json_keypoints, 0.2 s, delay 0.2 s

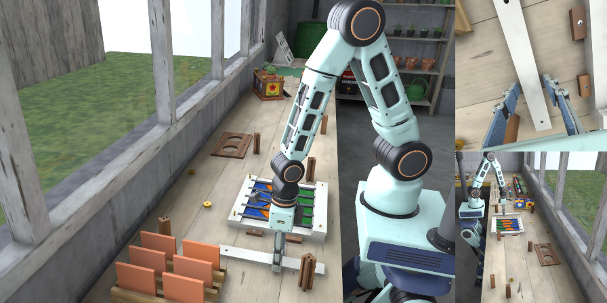R 301 124 25, 0 0 -100, 1 -100 0, 54. Base. Camera 246 888 708, 23 -87 -43, -96 -26 1
{"arm": {"points": [300.9, 123.3, 144.6, 300.8, 160.6, 24.7, 301.4, 86.4, 24.6]}, "base": [0.0, 0.0, 0.000]}

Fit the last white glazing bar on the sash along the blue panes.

{"arm": {"points": [300.5, 123.9, 144.5, 300.7, 149.6, 24.6, 301.0, 98.4, 24.5]}, "base": [0.0, 0.1, 0.000]}
